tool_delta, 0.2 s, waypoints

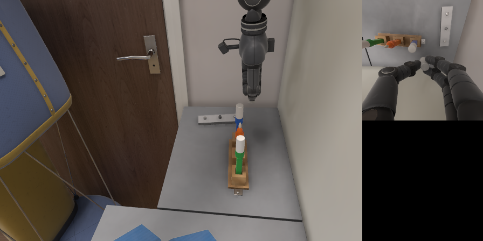R 164 400 638, 6 100 5, 17 -6 98, 4, tips 0 -14 175, 15 15 178, -15 11 177. Camera 590, -6 60 80, 100 9 0

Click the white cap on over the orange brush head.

R504446476502502475496t500527485i500476489m500478489
